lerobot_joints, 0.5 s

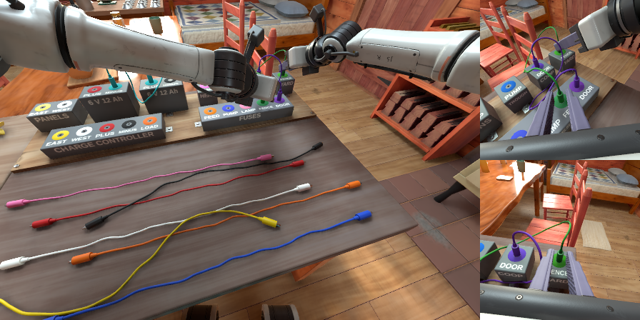R joints 101 23 -113 56 -97 26 30, 817 -160 103, 81 24 -53, 28 -96 0, 25. L joints 111 10 -117 86 -128 40 81, 663 -64 91, 76 -34 -56, -41 -91 0, 25. Torso joints 211. Base. Head 0 49. Camera 148 0 377, 66 0 -75, 0 -100 0
{"right_j1.pos": 100.8, "right_j2.pos": 23.4, "right_j3.pos": -112.5, "right_j4.pos": 55.8, "right_j5.pos": -96.8, "right_j6.pos": 25.9, "right_j7.pos": 30.2, "right_grip.pos": 19, "left_j1.pos": 110.6, "left_j2.pos": 9.9, "left_j3.pos": -117.2, "left_j4.pos": 86.4, "left_j5.pos": -127.7, "left_j6.pos": 40.5, "left_j7.pos": 81.5, "left_grip.pos": 19, "t1.pos": 210.8, "forward.pos": 0.0, "left.pos": 0.0, "turn_left.pos": 0.0, "pan.pos": 0.1, "tilt.pos": 48.7}

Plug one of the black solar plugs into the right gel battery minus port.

{"right_j1.pos": 107.9, "right_j2.pos": 27.2, "right_j3.pos": -109.0, "right_j4.pos": 60.7, "right_j5.pos": -88.4, "right_j6.pos": 37.6, "right_j7.pos": 14.0, "right_grip.pos": 19, "left_j1.pos": 121.4, "left_j2.pos": 14.1, "left_j3.pos": -112.5, "left_j4.pos": 88.9, "left_j5.pos": -101.8, "left_j6.pos": 46.6, "left_j7.pos": 59.8, "left_grip.pos": 19, "t1.pos": 210.8, "forward.pos": 0.0, "left.pos": 0.0, "turn_left.pos": 0.0, "pan.pos": 0.1, "tilt.pos": 48.7}
